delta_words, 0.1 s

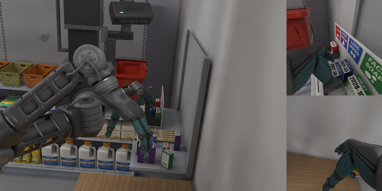R -13 389 642, 1 100 0, 90 -1 -45, 96, tips 15 -12 123, 21 106 124, 4 106 125, -13 107 122. L 120 830 1835, 49 87 -2, -5 0 -100, 39, tips 15 -10 125, 15 -84 125, 6 -43 74, -10 -40 65. Base. Camera 953, 3 38 92, 100 -7 0

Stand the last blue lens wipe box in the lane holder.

R right 0 L left 6 up 12 near 41 cw 6 tipleft 1 open 1t500500500i500500500m500500500r500500500 B500500500
